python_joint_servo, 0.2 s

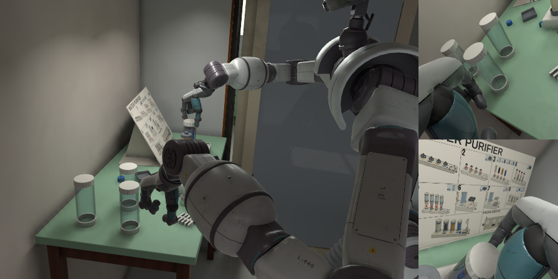R joints 70 74 -55 122 43 -85 84, 632 -432 198, 1 3 -100, 79 -62 -1, 32, tips 19 22 153, 21 93 155, 9 56 79. L joints 36 60 -24 129 55 -67 15, 561 250 134, 0 0 -100, -85 53 0, 18, tips 24 -31 133, 25 -86 136, 9 -54 93. Torso joints 496. Base. Camera 314 1029 663, 15 -93 -34, -98 -18 6
right.servo_j([1.220, 1.299, -0.957, 2.126, 0.755, -1.489, 1.460])
right.gripper.move(0.032)
right.move_thumb(0.019, 0.022, 0.153)
right.move_index(0.021, 0.093, 0.155)
right.move_middle(0.009, 0.056, 0.079)
left.servo_j([0.630, 1.054, -0.417, 2.251, 0.954, -1.169, 0.259])
left.gripper.move(0.018)
left.move_thumb(0.024, -0.031, 0.133)
left.move_index(0.025, -0.086, 0.136)
left.move_middle(0.009, -0.054, 0.093)
torso.move(0.496)
base.move(0.000, 0.000, 0.000)

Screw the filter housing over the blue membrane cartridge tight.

right.servo_j([1.246, 1.221, -0.957, 2.105, 0.725, -1.643, 1.556])
right.gripper.move(0.017)
right.move_thumb(0.023, 0.049, 0.147)
right.move_index(0.025, 0.066, 0.149)
left.servo_j([0.630, 1.055, -0.416, 2.245, 0.958, -1.165, 0.254])
left.move_index(0.025, -0.085, 0.135)
base.move(0.000, 0.000, 0.001)
